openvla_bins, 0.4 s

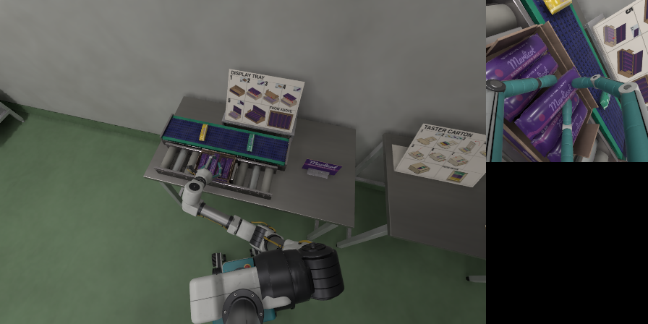R -153 -7 1189, 22 -48 85, 90 -23 -36, 29, tips 0 -24 199, 12 8 198, -21 13 199. Base. Head -10 62. Camera 1111, 0 -47 -88

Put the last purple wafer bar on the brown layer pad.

128 128 128 128 128 128 51 128 121 129 130 130 128 121 134 130 128 128 128 128 128
